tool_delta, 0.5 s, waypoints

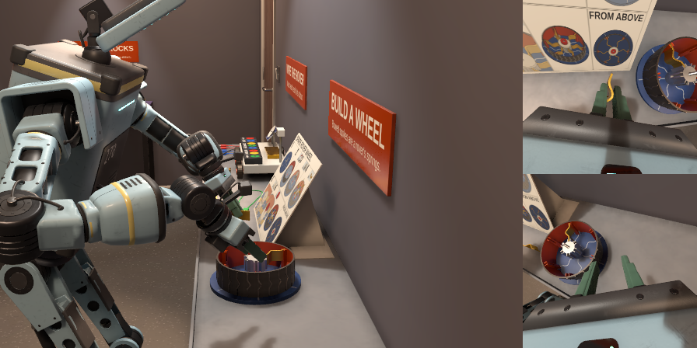R -19 476 1111, 54 72 44, 62 1 -78, 41. L -64 518 1486, 53 84 -11, -19 -2 -98, 11. Camera 630, 0 27 96, 100 0 0

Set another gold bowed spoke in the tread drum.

R500500500500500500500 L527686516485499520489
